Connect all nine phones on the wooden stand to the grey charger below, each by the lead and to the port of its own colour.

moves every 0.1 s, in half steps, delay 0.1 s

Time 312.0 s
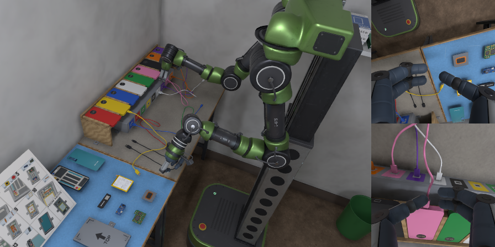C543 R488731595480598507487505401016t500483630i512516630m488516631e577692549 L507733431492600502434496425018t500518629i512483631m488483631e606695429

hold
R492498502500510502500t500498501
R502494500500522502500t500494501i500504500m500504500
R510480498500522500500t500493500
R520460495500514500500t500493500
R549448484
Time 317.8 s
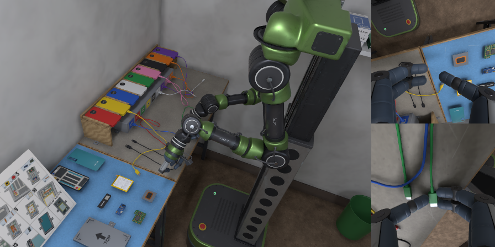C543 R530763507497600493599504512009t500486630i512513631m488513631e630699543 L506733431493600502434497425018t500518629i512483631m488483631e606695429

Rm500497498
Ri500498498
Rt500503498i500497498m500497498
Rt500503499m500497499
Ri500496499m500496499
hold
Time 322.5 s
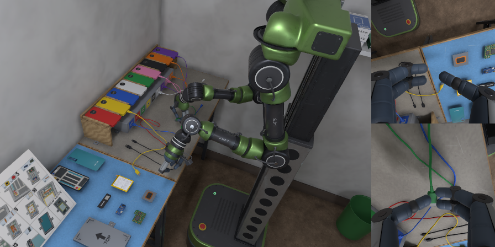C543 R512747526492600498564503423007t500488628i512512631m488512631e611700536 L506734431493600502434497425018t500518629i512483631m488483631e606695429

R467496525500550500500
R467496525500550500500
R467496525500548500500
R465498524500548500500
R463498524502550500500
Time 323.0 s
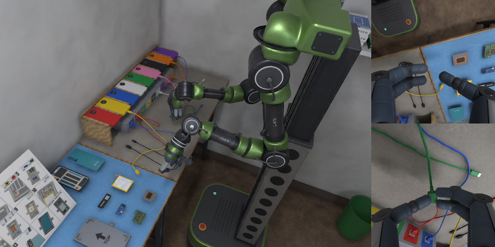C543 R505747532492600501533503406007t500488628i512512631m488512631e599699534 L506734431493600502434497425018t500518629i512483631m488483631e606695429

R461498522502550500500
R461500522502550500500
R459500522500550500500
R457502522500550500500
R453502522500550500500
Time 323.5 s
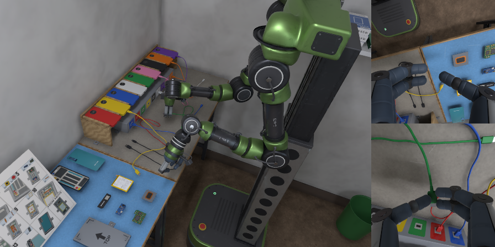C543 R496747536493600504498504400007t500488628i512512631m488512631e585695532 L506734431493600502434497425018t500518629i512483631m488483631e606695429

R447504522502550500500
R437508523502548500500
R423518524502540500500
R411530528502528500500
R417534528500518500500
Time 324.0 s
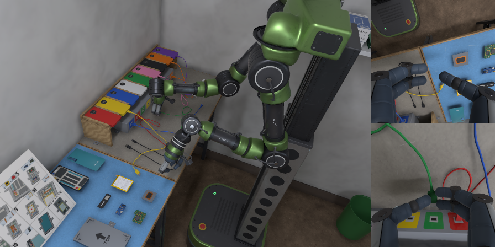C543 R482751541495600507467505406007t500488628i512512631m488512631e564686531 L506734431493600502434497425018t500518629i512483631m488483631e606695429

R433530523
R461520516
hold
hold
hold
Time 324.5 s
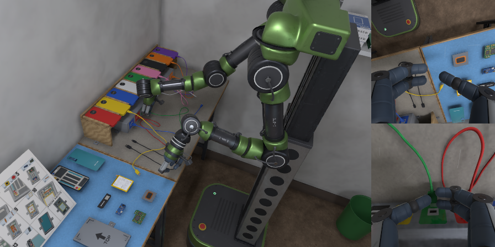C543 R473755544495600507463505407007t500488628i512512631m488512631e552677532 L506734431493600502434497425018t500518629i512483631m488483631e606694429

hold
hold
R494498506498500496500
R488496509496500494500
R485496511
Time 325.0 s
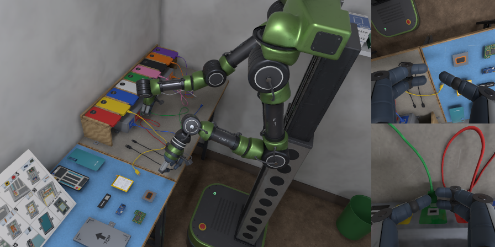C543 R471755545497600506464504407007t500488628i512512631m488512631e550674532 L506734431493600502434497425018t500518629i512483631m488483631e606694429

R488496509
R490496508
R492496506
R494496504
R492498504
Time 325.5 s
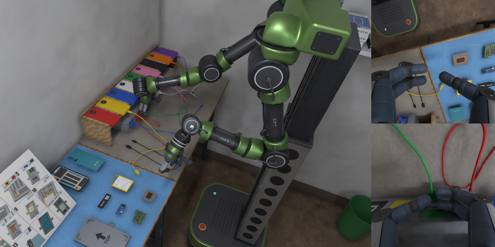C543 R469754546498600505464504407007t500488628i512512631m488512631e545670532 L506734431493600502434497425018t500518629i512483631m488483631e606694429

R492498506
R490496506
R490496506
hold
hold
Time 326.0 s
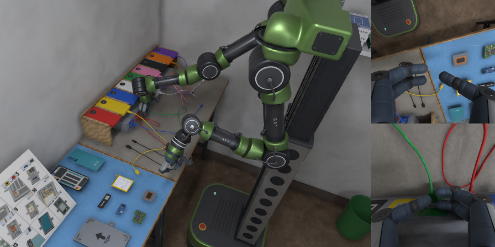C543 R469754546499600505464504407007t500488628i512512631m488512631e543667533 L507733431493600502434497425018t500518629i512483631m488483631e606695429

hold
hold
R498498502t500510494i500491496m500490495
R502498500t500501500i500499500m500499500
Rt500498500i500501500m500501500
R504500500500500502500t500497500i500503500m500503500
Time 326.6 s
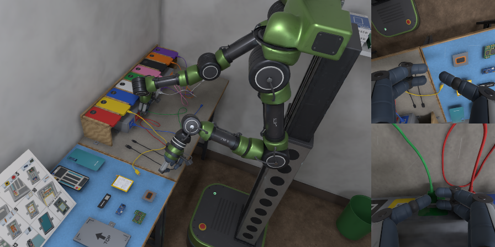C543 R469754546498600505464504407007t500488629i512512631m488512631e544668533 L506734431493600502434497425018t500518629i512483631m488483631e606695429

R512500497504492510500t500496500i500504500m500504500
R522502493507486520500t500498500
R533504489511480529500m500503500
R535502490513478531500t500499500
R526502493
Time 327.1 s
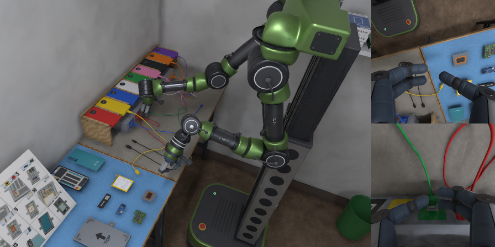C543 R472755545484598509472504404014t500485629i512516631m488516631e560683532 L506734431493600502434497425018t500518629i512483631m488483631e606694429

R514500497505490512500
Rt500499501
hold
hold
hold
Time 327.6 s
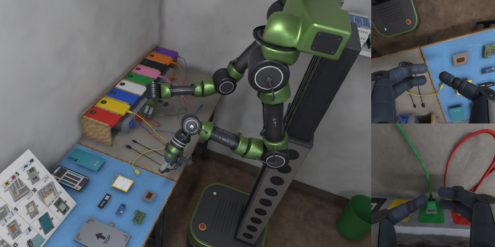C543 R473755545479597511476505403016t500483629i512516631m488516631e565686531 L506734431493600502434497425018t500518629i512483631m488483631e606695429

hold
hold
R504498500
hold
R504498500
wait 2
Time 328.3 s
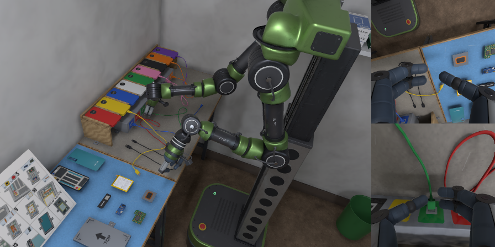C543 R474755545479597511476505403016t500483629i512516631m488516631e566687531 L506734431493600502434497425018t500518629i512483631m488483631e606695429

hold
R502500496500492502500
R502502492502486504500
R502502492502486504500
R500500496
R496498500
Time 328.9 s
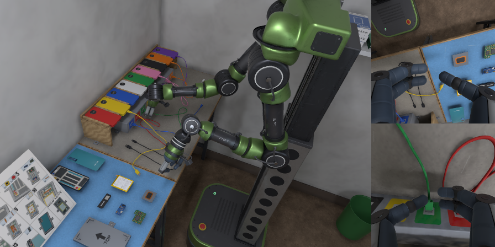C543 R473756543476597510482506402016t500483629i512516631m488516631e568688531 L506734431493600502434497425018t500518629i512483631m488483631e606694429

R494498502
R492496502498500496500
R492494502496502492500
R490494500496506492500
R486494499498510496500
